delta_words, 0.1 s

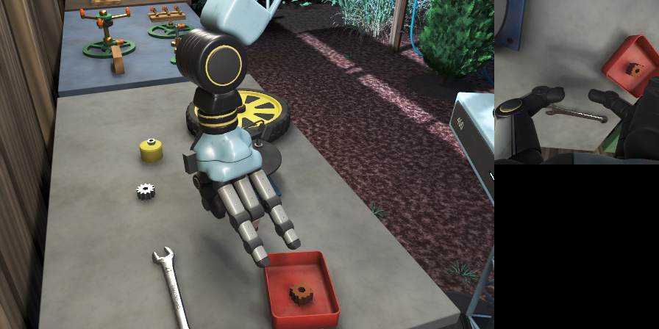R -30 492 579, 8 99 -10, 61 -12 -79, 39, tips 0 -32 158, 30 124 158, 0 30 160, -30 124 158. Camera 563, 0 54 84, 100 0 0

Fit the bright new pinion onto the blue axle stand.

R left 45 down 4 away 41 tipaway 2 tipleft 1 open 1t500500500i500501499m500500500r500501499
